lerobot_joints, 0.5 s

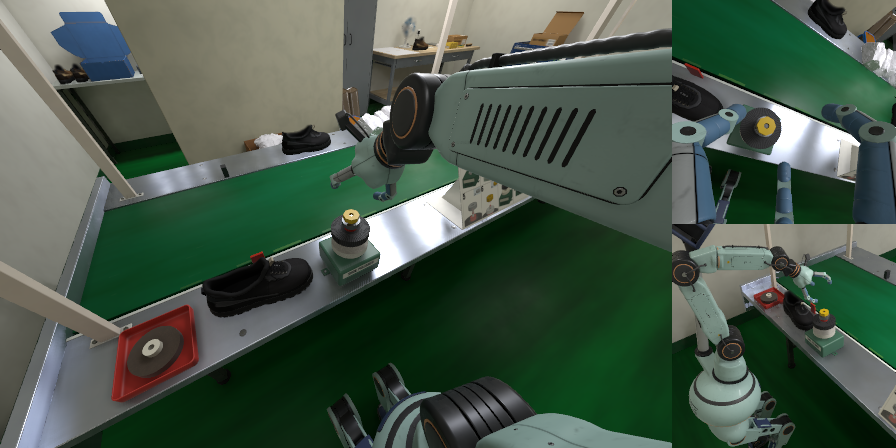R joints 15 -29 122 8 34 78, 387 -82 346, 66 -13 -74, -14 -99 5, 95, tips 0 -56 146, 48 27 146, -48 28 146. Torso joints 165. Base. Camera 51 169 618, 62 -35 -70, -50 -87 0
{"j1.pos": 14.7, "j2.pos": -29.1, "j3.pos": 122.3, "j4.pos": 8.1, "j5.pos": 33.7, "j6.pos": 78.4, "grip.pos": 67, "thumb_x.pos": 0.0, "thumb_y.pos": -55.6, "thumb_z.pos": 146.4, "index_x.pos": 48.2, "index_y.pos": 27.4, "index_z.pos": 146.3, "middle_x.pos": -47.8, "middle_y.pos": 27.8, "middle_z.pos": 146.4, "t1.pos": 164.9, "forward.pos": 0.0, "left.pos": 0.0, "turn_left.pos": 0.0}

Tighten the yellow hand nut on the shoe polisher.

{"done": true}
